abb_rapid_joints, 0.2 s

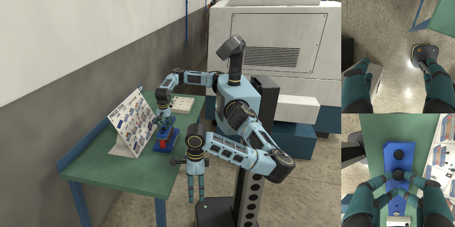R joints 90 31 -90 107 -91 96 -92, 420 -88 1001, -2 -10 -99, 98 -22 0, 20, tips 19 -17 130, 19 18 131, -19 6 126, -19 -5 127. L joints 122 110 -99 119 -89 113 -79, 299 482 1080, 0 0 -100, 0 -100 0, 112, tips 19 66 131, 19 -66 131, -19 -66 131, -19 66 131. Torso joints 733. Base. Camera 379 1137 1738, 0 -88 -47, -100 1 -3
T_ROB_R: MoveAbsJ [89.7,31.4,-89.7,106.9,-90.7,96.1,-91.9], vmax, fine, tool0;
T_ROB_R: g_MoveTo 19.6;
T_ROB_R: Set_thumb [18.6,-17.3,130.1];
T_ROB_R: Set_index [18.6,18.4,130.7];
T_ROB_R: Set_middle [-18.6,5.6,126.5];
T_ROB_R: Set_ring [-18.6,-5.2,126.6];
T_ROB_L: MoveAbsJ [121.6,109.6,-99.3,119.1,-89.0,113.0,-79.4], vmax, fine, tool0;
T_ROB_L: g_MoveTo 111.7;
T_ROB_L: Set_thumb [18.6,66.1,131.1];
T_ROB_L: Set_index [18.6,-66.1,131.0];
T_ROB_L: Set_middle [-18.6,-66.1,131.0];
T_ROB_L: Set_ring [-18.6,66.1,131.0];
Set_torso [732.6];
Set_base [0.0,0.0,0.0];

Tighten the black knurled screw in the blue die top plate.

T_ROB_R: MoveAbsJ [88.9,31.4,-88.6,106.3,-87.5,96.0,-54.8], vmax, fine, tool0;
T_ROB_R: g_MoveTo 4.5;
T_ROB_R: Set_thumb [18.6,-1.3,124.1];
T_ROB_R: Set_index [18.6,-7.6,118.7];
T_ROB_R: Set_middle [-18.6,-6.4,120.5];
T_ROB_R: Set_ring [-18.6,6.8,120.6];
T_ROB_L: MoveAbsJ [121.6,109.5,-99.3,119.1,-89.0,113.0,-79.4], vmax, fine, tool0;
Set_base [0.1,-0.2,0.0];
